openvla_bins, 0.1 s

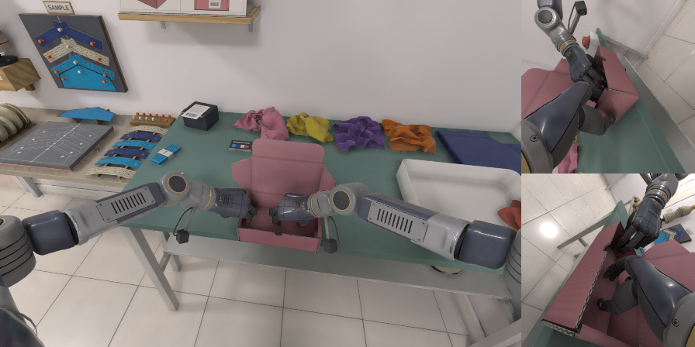R 83 140 745, 1 44 90, -98 -16 9, 44, tips 14 18 125, 24 76 125, 6 78 125, -10 40 66, -21 39 59. L -49 123 747, 23 35 91, -97 1 24, 3, tips 16 -39 122, 24 -57 125, 7 -58 125, -10 -43 57, -22 -41 52. Base. Head 8 42. Camera 1422, 0 -74 -67

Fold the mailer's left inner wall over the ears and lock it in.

128 128 128 128 128 128 137 128 128 128 128 128 128 128 128 128 128 128 128 128 128 128 128 128 128 128 128 128 0 128 127 128 128 128 128 127 129 128 128 128 128 128 128 128 128 128 128 128 128
